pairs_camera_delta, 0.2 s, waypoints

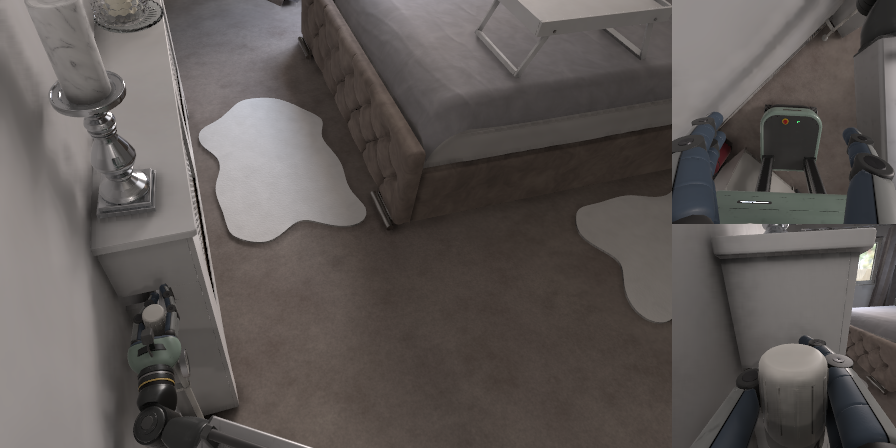R -354 149 954, -27 -74 61, 96 -18 21, 3, tips 0 5 148, 12 25 156, -12 25 156. L -167 418 535, -5 64 76, 47 -66 59, 126, tips 0 75 145, 12 -74 147, -12 -74 147. Camera 1612, 5 -65 -76

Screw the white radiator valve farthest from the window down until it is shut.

R: position x=+0 y=+0 z=+0 rotation rx=+0.0 ry=+0.0 rz=+0.0 grip=-3 thumb thumb_x=+0 thumb_y=+31 thumb_z=-16 index index_x=+0 index_y=-12 index_z=+0 middle middle_x=+0 middle_y=-12 middle_z=+0 | L: position x=+0 y=+0 z=+0
